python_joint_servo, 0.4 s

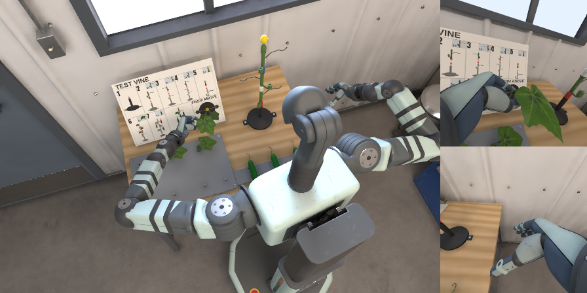R joints 137 117 51 122 62 9 -35, 391 -387 905, 20 62 -76, 82 -53 -22, 81, tips 13 -10 103, 18 89 104, 3 90 105, -11 90 102. L joints 71 61 84 103 4 -6 -36, 527 117 911, -5 -88 -47, -100 6 -1, 0, tips 12 -31 105, 13 -51 105, 5 -37 56, -8 -31 52. Torso joints 719. Base. Camera -189 280 2091, 44 -14 -89, -43 -90 -7
right.servo_j([2.397, 2.048, 0.899, 2.133, 1.081, 0.164, -0.612])
right.gripper.move(0.081)
right.move_thumb(0.013, -0.010, 0.103)
right.move_index(0.018, 0.089, 0.104)
right.move_middle(0.003, 0.090, 0.105)
right.move_ring(-0.011, 0.090, 0.102)
left.servo_j([1.240, 1.069, 1.462, 1.803, 0.067, -0.109, -0.630])
left.gripper.move(0.000)
left.move_thumb(0.012, -0.031, 0.105)
left.move_index(0.013, -0.051, 0.105)
left.move_middle(0.005, -0.037, 0.056)
left.move_ring(-0.008, -0.031, 0.052)
torso.move(0.719)
base.move(0.000, 0.000, 0.000)

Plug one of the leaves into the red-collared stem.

right.servo_j([2.397, 2.049, 0.898, 2.133, 1.080, 0.164, -0.614])
left.servo_j([1.303, 0.847, 1.482, 1.661, 0.192, -0.325, -0.643])
left.move_thumb(0.014, -0.042, 0.101)
left.move_index(0.015, -0.041, 0.102)
left.move_middle(0.005, -0.037, 0.055)
